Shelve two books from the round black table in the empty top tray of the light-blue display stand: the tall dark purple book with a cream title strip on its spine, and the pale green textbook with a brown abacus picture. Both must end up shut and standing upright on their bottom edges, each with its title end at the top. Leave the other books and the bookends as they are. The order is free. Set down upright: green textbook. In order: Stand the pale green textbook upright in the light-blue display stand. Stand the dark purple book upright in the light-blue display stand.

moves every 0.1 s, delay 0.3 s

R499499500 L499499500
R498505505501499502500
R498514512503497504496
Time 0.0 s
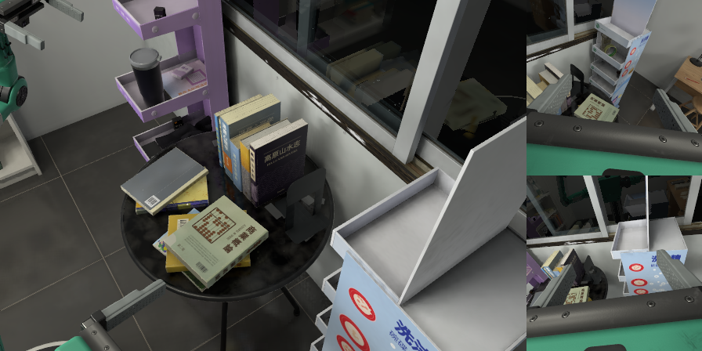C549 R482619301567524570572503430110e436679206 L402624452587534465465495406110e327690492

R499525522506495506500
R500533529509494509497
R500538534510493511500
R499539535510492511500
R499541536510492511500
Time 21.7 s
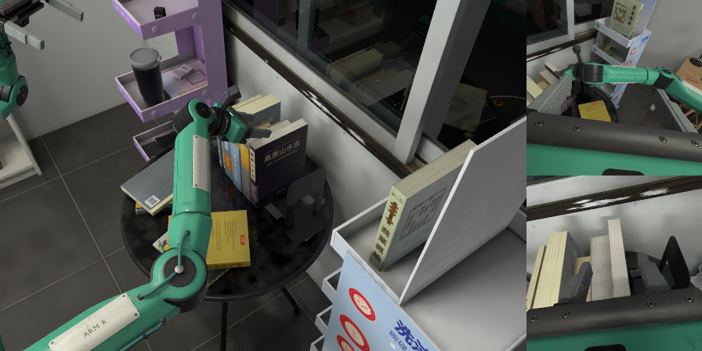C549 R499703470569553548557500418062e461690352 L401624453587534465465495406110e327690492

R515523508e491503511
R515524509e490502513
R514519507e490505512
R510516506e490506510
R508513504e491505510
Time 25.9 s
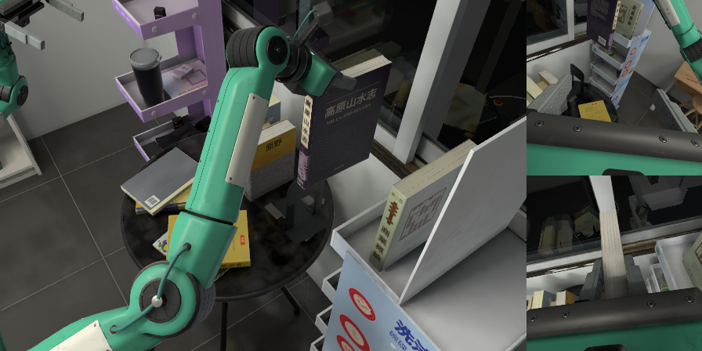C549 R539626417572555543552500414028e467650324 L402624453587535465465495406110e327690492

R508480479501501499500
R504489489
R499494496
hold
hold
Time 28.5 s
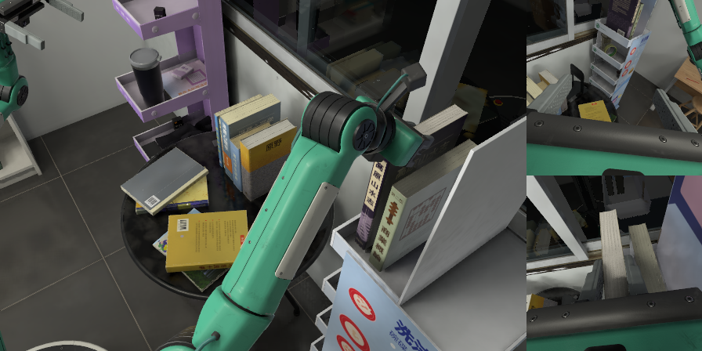C549 R562627382570553547556500417028e475655300 L402624452587535465465495406110e327690492

R497502498
R497502498
R498502498
R499504499
R499497499
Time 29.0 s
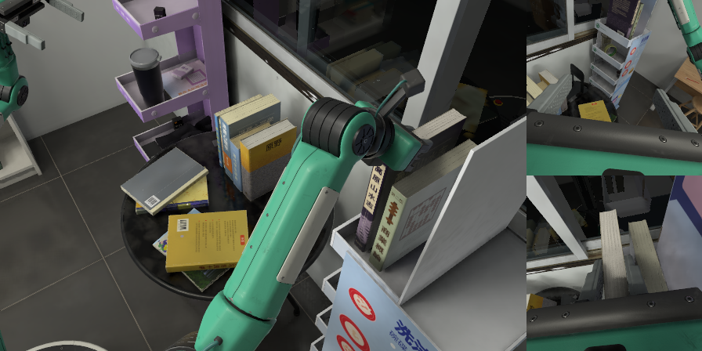C549 R562630382570553547556500417028e476657298 L402624452587535465465495406110e327690492

hold
hold
hold
hold
R498497499
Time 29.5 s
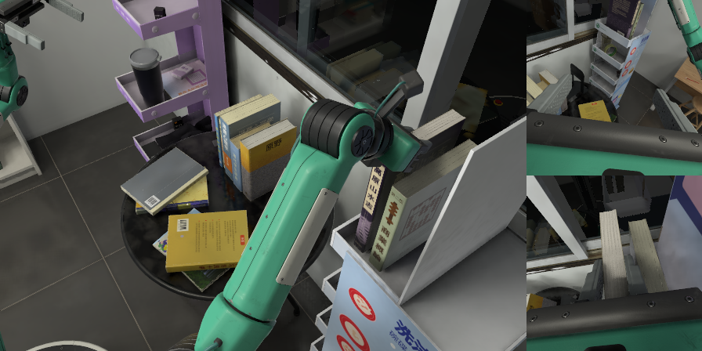C549 R562630382571553547556500417028e476657298 L402624453587535465465495406110e327690492

R499499500500500500530
hold
hold
hold
R498498497
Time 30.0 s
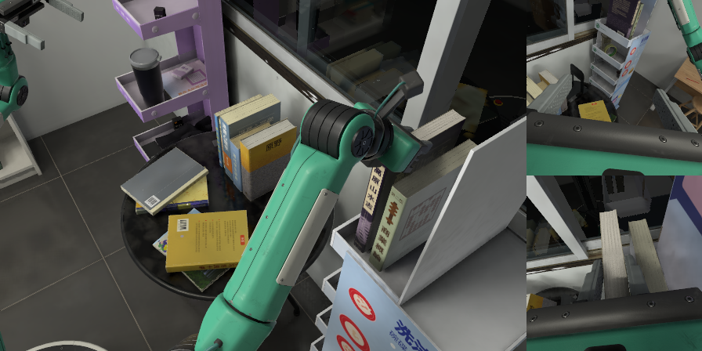C549 R562630382570553547556500417040e476657298 L401624452587535465465495406110e327690492

R492490493
R486482490
R480476487
R474476485500500500512
R468480482501500499500
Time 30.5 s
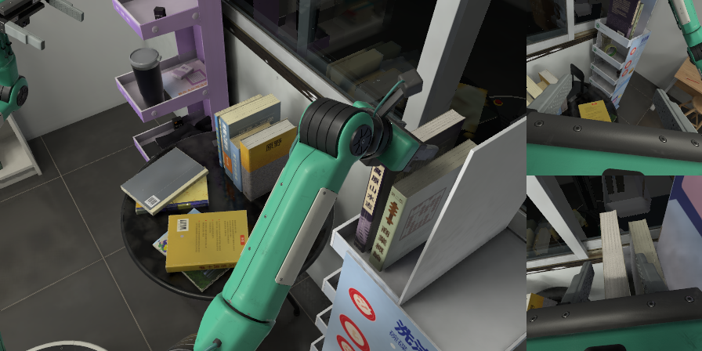C549 R561628381571553547556500417058e476656297 L402624453587535465465495406110e327690492

R463486480502500498521
R460490479502500498500
R459493479502500498512
R460494481501499497500
R465495484501499498505
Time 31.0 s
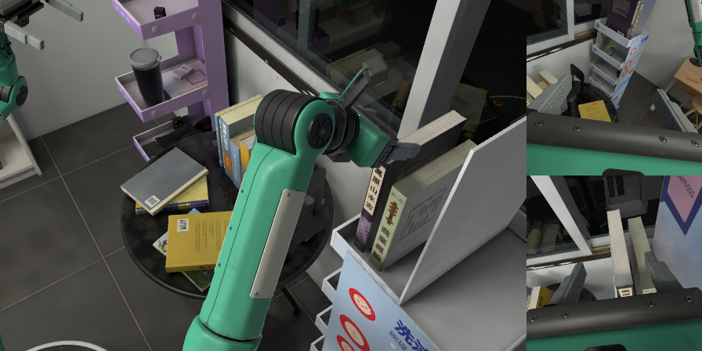C549 R546618373572551548556500417083e475654287 L401624453587534465465495407110e327690492

R474496488501500499500
R483497492501500499500
R491498496
hold
hold
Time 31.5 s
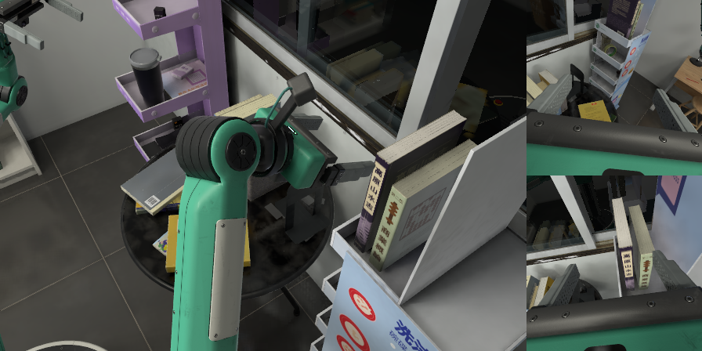C549 R527615364574546549556500417100e475657274 L401624452587534465465495406110e327690492

hold
hold
hold
hold
hold
